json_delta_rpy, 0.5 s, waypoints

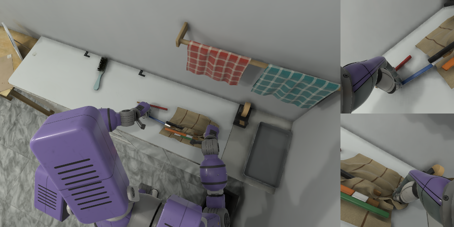R 474 -160 811, 0 14 -99, 100 -1 0, 0, tips 15 46 124, 21 52 126, 4 45 123, -13 46 121. L 461 187 824, 1 1 -100, -100 7 0, 0, tips 17 -42 123, 21 -54 125, 4 -54 125, -13 -49 122. Base. Camera 144 -190 1965, 30 21 -93, 39 -92 -8

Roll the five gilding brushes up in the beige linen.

{"right": {"position": {"x": -1.0, "y": -1.2, "z": -4.9}, "rotation": {"roll": -0.1, "pitch": 0.3, "yaw": 0.0}, "thumb": {"thumb_x": 2.1, "thumb_y": 12.7, "thumb_z": -4.6}, "index": {"index_x": -0.6, "index_y": -11.4, "index_z": -4.5}, "middle": {"middle_x": 0.1, "middle_y": -0.2, "middle_z": 0.2}, "ring": {"ring_x": -0.2, "ring_y": 0.8, "ring_z": 0.5}}, "left": {"position": {"x": 0.1, "y": 13.0, "z": -0.4}, "thumb": {"thumb_x": 1.5, "thumb_y": -15.0, "thumb_z": -6.1}, "index": {"index_x": -0.3, "index_y": 7.0, "index_z": -3.5}, "middle": {"middle_x": -0.3, "middle_y": 5.1, "middle_z": -2.5}, "ring": {"ring_x": 0.0, "ring_y": -0.3, "ring_z": 0.0}}}
